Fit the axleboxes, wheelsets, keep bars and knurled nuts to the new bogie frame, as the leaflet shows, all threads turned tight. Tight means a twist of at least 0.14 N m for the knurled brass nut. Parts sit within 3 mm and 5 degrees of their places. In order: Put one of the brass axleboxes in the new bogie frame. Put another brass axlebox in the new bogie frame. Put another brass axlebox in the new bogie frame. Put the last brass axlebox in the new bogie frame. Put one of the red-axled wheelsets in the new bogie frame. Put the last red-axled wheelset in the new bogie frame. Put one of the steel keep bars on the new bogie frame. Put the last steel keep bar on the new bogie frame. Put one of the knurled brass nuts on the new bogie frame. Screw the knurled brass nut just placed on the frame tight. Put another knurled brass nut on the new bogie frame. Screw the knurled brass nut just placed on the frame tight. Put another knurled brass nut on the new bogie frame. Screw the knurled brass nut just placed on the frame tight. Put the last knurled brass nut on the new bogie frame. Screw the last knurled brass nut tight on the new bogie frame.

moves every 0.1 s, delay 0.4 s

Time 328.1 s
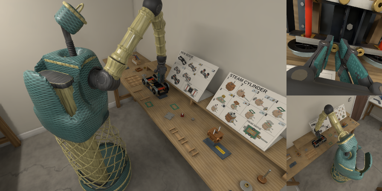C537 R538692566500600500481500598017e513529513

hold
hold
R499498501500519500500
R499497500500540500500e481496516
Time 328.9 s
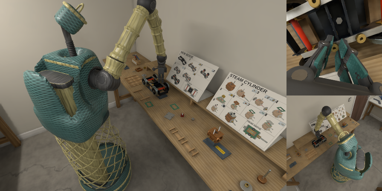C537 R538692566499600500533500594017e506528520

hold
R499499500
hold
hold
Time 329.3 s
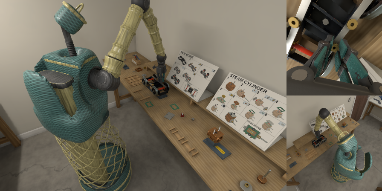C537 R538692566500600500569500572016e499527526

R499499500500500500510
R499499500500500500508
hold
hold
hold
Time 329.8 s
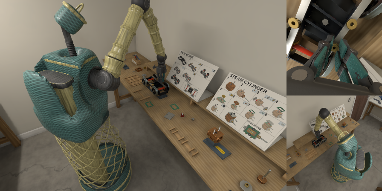C537 R538692566500600500569500572016e499527526

hold
R499489500
R499479500
R499473499e489485484
R499475499e490486484
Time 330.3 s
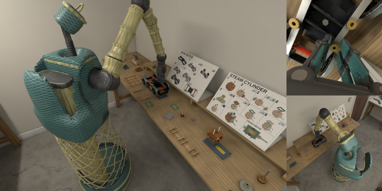C537 R538691566500600500569500572024e499527526

R500485500
R500495501
hold
hold
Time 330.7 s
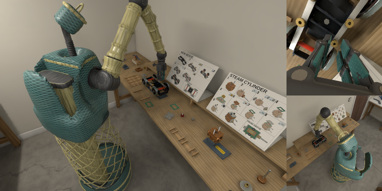C537 R538682566500600500569500572024e494521519

R496489496502493497540
R492478492503487494540
R489472489504484492540
R488472490504483492540
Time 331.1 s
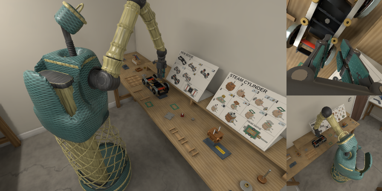C537 R538680566500600500569500572024e494520519

R490473491504484493540
R491473491504484493533
R491473489504484493500
R490473489503484493500
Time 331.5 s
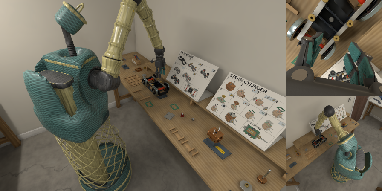C537 R535671562509599506553490584071e484512508

R492477492503487494500
R493482495503490495500e480491481
R495487496502492496500e473493496
R498492498501495498500e481497502
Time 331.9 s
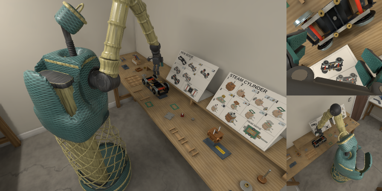C537 R531659558517597516529480594112e476504492

Re494500502
hold
R501501500
hold
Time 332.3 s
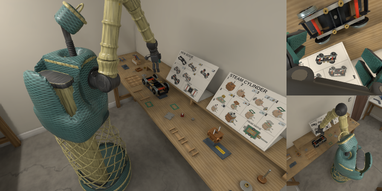C537 R528651556521595523513474596112e467501487

hold
R498499501
R498500501
hold
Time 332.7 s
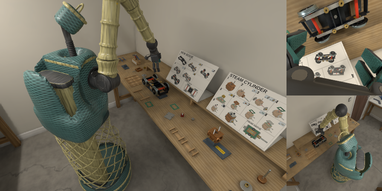C537 R529651555521595523512474596112e466501488

hold
R500499499
hold
hold
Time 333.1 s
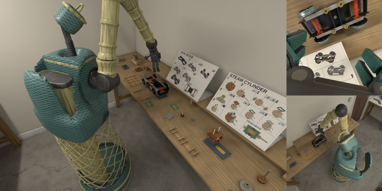C537 R528651556521595523512474596112e466501488

hold
hold
hold
hold
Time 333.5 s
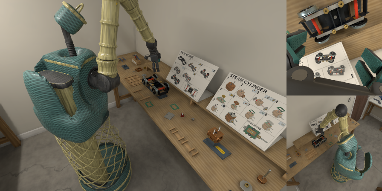C537 R528651555521595523512474596112e466501487

hold
hold
hold
hold
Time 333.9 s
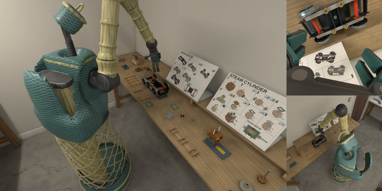C537 R528651556521595523512474596112e466501488

hold
hold
hold
hold
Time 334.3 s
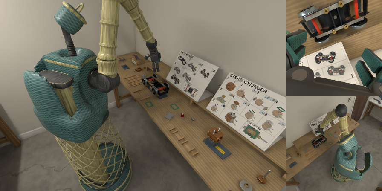C537 R528651556521595523512474596112e466501488

done
